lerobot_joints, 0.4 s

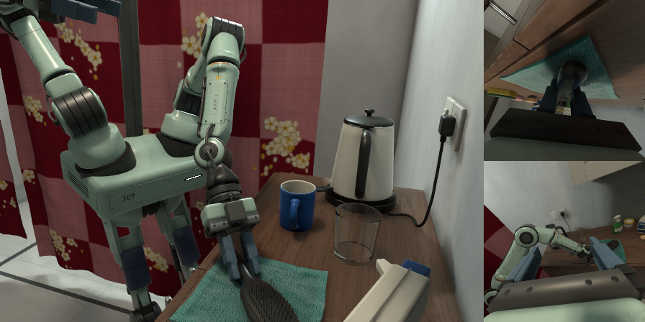R joints 8 -51 -8 129 46 63 111, 195 -181 453, 69 66 -28, 65 -74 -17, 94. L joints -33 56 -6 95 -122 20 120, 515 -119 22, 65 -24 -73, 34 94 0, 27. Torso joints 328. Camera 889 -477 400, -69 65 -32, 68 73 0
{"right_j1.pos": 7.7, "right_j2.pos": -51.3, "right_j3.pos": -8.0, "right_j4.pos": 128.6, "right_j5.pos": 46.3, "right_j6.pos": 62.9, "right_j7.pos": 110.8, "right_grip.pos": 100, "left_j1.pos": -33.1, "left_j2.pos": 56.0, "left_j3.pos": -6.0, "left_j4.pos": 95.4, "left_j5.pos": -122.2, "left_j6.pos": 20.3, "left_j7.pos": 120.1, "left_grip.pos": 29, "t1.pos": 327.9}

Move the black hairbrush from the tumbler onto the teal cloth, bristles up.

{"right_j1.pos": 7.7, "right_j2.pos": -51.2, "right_j3.pos": -8.0, "right_j4.pos": 128.6, "right_j5.pos": 46.3, "right_j6.pos": 62.9, "right_j7.pos": 110.8, "right_grip.pos": 100, "left_j1.pos": -34.1, "left_j2.pos": 56.0, "left_j3.pos": -7.3, "left_j4.pos": 95.0, "left_j5.pos": -119.9, "left_j6.pos": 19.2, "left_j7.pos": 118.5, "left_grip.pos": 45, "t1.pos": 327.8}
